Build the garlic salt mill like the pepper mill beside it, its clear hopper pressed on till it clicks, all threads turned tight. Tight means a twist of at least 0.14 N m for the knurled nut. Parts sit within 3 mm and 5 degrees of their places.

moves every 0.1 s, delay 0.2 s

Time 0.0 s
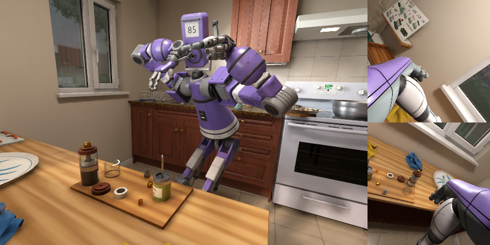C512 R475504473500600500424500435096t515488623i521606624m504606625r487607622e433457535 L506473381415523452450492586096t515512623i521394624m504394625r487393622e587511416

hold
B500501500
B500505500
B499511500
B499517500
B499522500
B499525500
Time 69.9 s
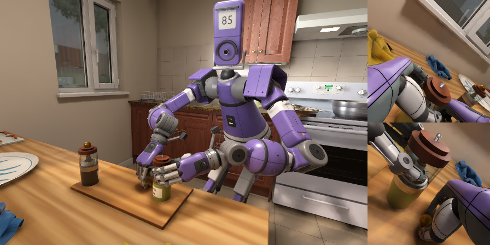C512 R471583392499600498445498417019t515523624i515571625m506543575r490540566e468538487 L484561378416534542544500590057t515490624i521418625m504418625r488418622e608557397

Lt500495500i500502500m500502500r500504500
Lt501478498i500510499m500507499
Lt503462492i500518496m500512497r500505499
Rt500503500i500498500 L500500500t504456488i499524495m500513497r501507499
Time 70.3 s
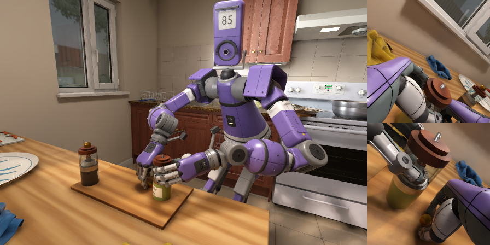C512 R471583392499600498444498417019t515523624i515571625m506543575r490540566e468538487 L484561378416534542544500590055t515490624i521421626m504420626r487423622e608557397

R501501499500500501500t500504500i500497500 Lt503458488
Lt503456487i499525494m501515497
Rt500504500i499497500
Rt500504500i499497500
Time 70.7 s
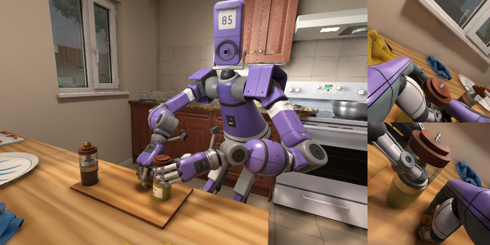C512 R472583392498600498445498417017t515524624i515569625m506543575r490540566e468538487 L484561378416534542545500590051t515487624i521422625m504421625r488422622e608557397

Rt500504500
Rt500505500i500496500
Rt500505500i500496500
R499500500t500505500i500496500
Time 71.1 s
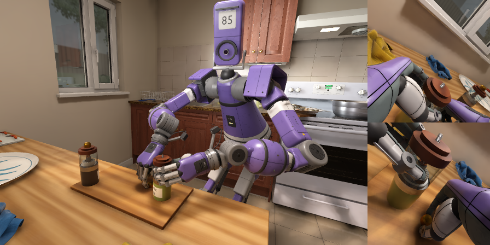C512 R472583392498600498445498417013t515526624i515566625m506543575r490540566e468538487 L484562378416534542544500590051t515487625i521422625m504421625r488423622e608557397

R499494500500497500500t500505500i500496500
R500484499499493500500t500502500i500499500
R500471499499488500500t501507498i501493498m500500498r500500499
R500461500500485500500t501513496i502487496m500500497r500500497
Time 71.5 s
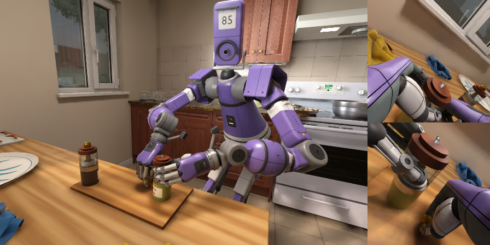C512 R472580392499600498449497414009t515530625i515564626m506543575r490540566e467537488 L484562378416534542544500590051t516487625i521422625m504421625r488423622e608557397

R500456500500483500500t502516495i503484495
R501455499500481500500m500500497r500500497e488473501
R503458497500481500500t501516495i502484495m500500497r500500497
R506461494500482500500m500500497
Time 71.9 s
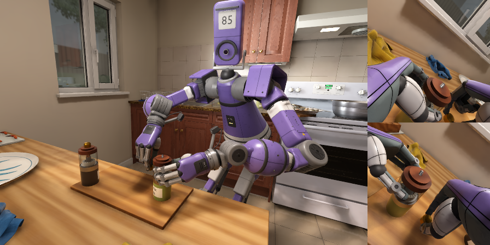C512 R472564392499600497469497405006t515531624i516562625m506544572r490540564e463530489 L484562378416534542544500590051t516487625i521422625m504421625r488423622e608557397

R512466487500482500500m500500497r500500497
R517475481501482500500
R522483476500482500500m500500497r500501497
R522491476500484500500
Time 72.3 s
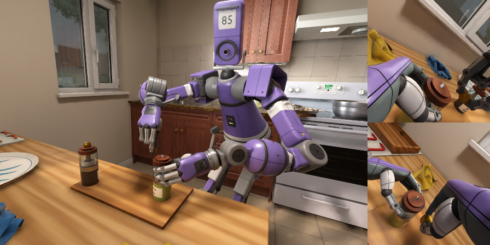C512 R476548387499600497497497400006t515531624i515562625m506544568r490540560e461520485 L484562378416534542544500590051t516487625i521422625m504421625r488423622e608557397

R516499483500487500500m500500497r500501497
R507505492499492500500
R503505497499496500500m500500497r500501498
hold
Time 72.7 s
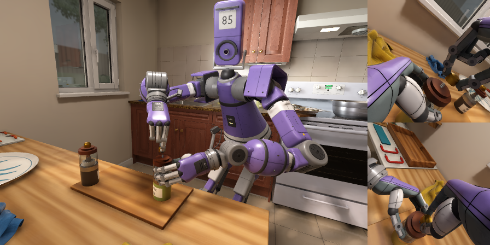C512 R483545379500600498519498402006t515531624i515562625m507544565r490541557e467516475 L484562378416534542544500590051t516487625i521422625m504421625r488423622e608557397

hold
Rm500501499r500501500
R499500500
hold
R498501500
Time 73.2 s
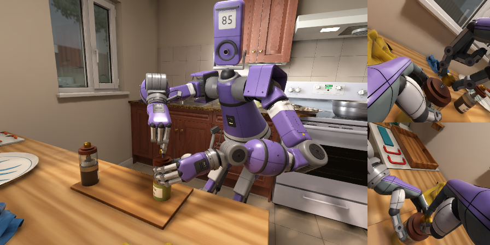C512 R484546378500600497521497402007t515531624i515562625m507545563r490543556e468517474 L484562378416534542544500590051t516487625i521422625m504421625r488423622e608557397

R499503500
R499505500501500499500
R500506500
R500506500
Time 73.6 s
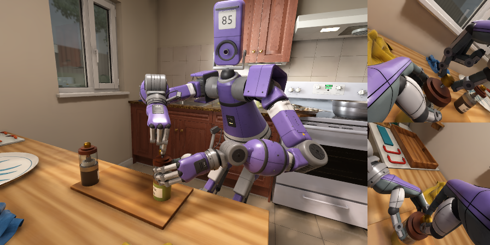C512 R483547378500600497521497402007t515531624i515562625m507545562r490543556e468517474 L484562378416534542544500590051t516487625i521422625m504421625r488423622e608557397

R500505500
R500503500
R500500500
hold
hold
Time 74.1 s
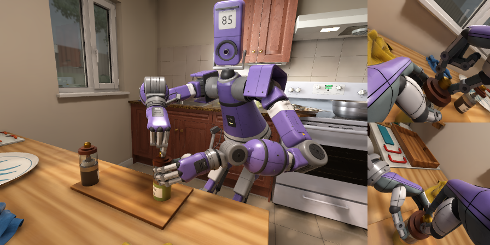C512 R483549378501600498521498402007t515532624i515562625m507545562r490543556e468518474 L484562378416534542544500590051t516487625i521422625m504421625r488423622e608557397

Lt502457486
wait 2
Rt501511497i502489497m500500501r500500501
Rt500498500i500502500m500500502r500499502
Rt499495500i501505500m500500503
Rt495496500i505503500r500499502
Rt489500500i510500500m500500502r500500502
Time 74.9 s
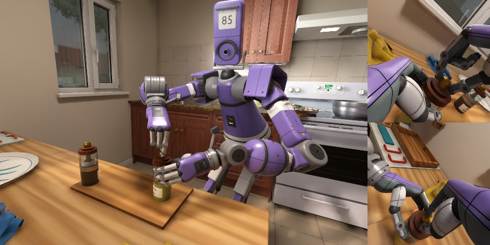C512 R483549378501600498521498402009t516530624i515564626m507545564r490542557e468518474 L484562378416534542544500590051t515487624i521422625m504421625r488423622e608557397

Rt486505500i512495500m500499502r500500502
Rt490507500i510493500r500500502
Rt498510500i503491499m500500502
Rt507513499i496487497r500500501
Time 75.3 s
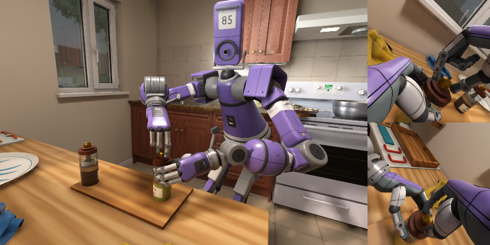C512 R483549378501600498521498402007t502531625i528562626m507544567r490542560e468518474 L484562378416534542544500590051t515487624i521422625m504421625r488423622e608557397

Rt512516497i492484494r500500501
Rt514510499i494488496m500500501
Rt513509498i494489496
Rt514510497i495489495
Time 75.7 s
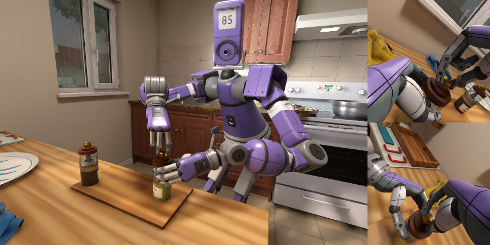C512 R483549378501600498521498402000t504538624i527557625m507544568r490542561e468518474 L484561378416534542544500590051t515487624i521422625m504421626r488423622e608557397

Ri494487494
Rt512514495r500500501
Rt511515494i495486494
Rt511516494i496485494
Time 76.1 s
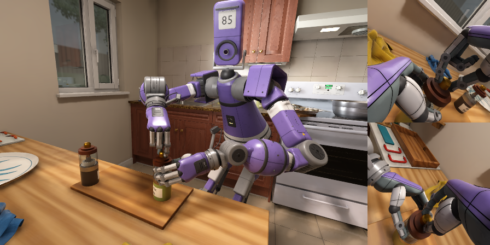C512 R483549378501600498521498402003t509534625i523559626m507544569r490542561e468518474 L484562378416534542545500590051t515487624i521422625m504421626r488423622e608557397

Rt510517494
Rm500500501
Rt502500500i498501500
Rt501497499i498504500
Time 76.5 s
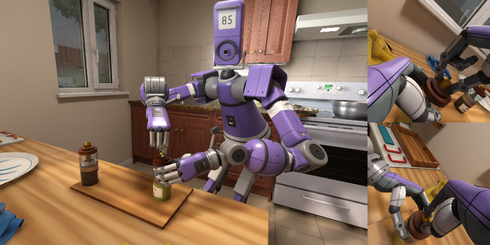C512 R483549378501600498521498402006t515532625i517561626m507544569r490542562e468518474 L484562378416534542545500590051t515487624i521422625m504421625r488423622e608557397

Rt501495500i498505500
Rt498497499i502503499
Rt491499500i507501500
Rt486504500i512497500
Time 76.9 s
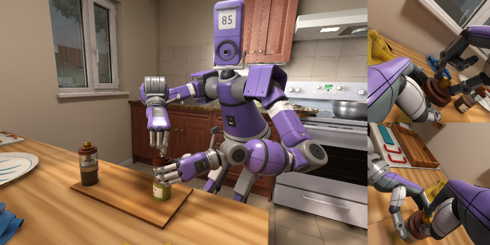C512 R483549378501600498521498402011t516528625i515565626m507544570r490542562e468518474 L484561378416534542545500590051t515487624i521422625m504421626r488423622e608557397

Rt486507500i512494500
Rt493508500i507492500
Rt503512499i499489498
Rt511515498i493485496
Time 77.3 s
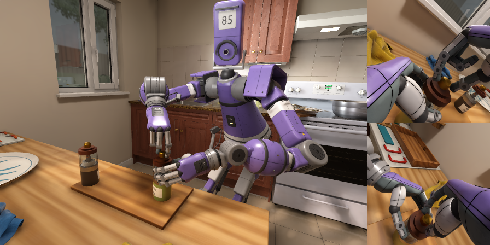C512 R483549378501600498521498402006t502532625i528562625m507544570r490542562e468518474 L484561378416534542544500590051t515487624i521422625m504421626r488423622e608557397

Rt513515497i493484494
Rt514509499i495488496
Rt514510498i495488495
Rt514511497
